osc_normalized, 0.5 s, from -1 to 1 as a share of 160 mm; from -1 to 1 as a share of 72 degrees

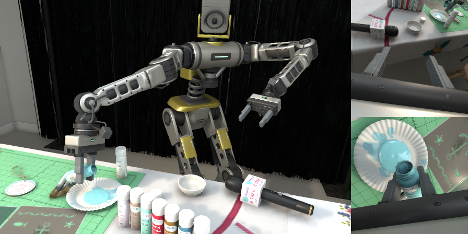R 421 -704 64, 29 -17 -94, 56 -77 31, 31. L 465 -126 159, 28 -86 -42, -95 -31 0, 70. Camera 1096 -808 481, -81 47 -34, 49 87 3

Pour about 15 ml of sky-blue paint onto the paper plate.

[0.197, 0.333, 0.220, 0.236, -0.243, -0.022, 0.51, 0.000, 0.000, 0.000, 0.000, 0.000, 0.000, -0.27]
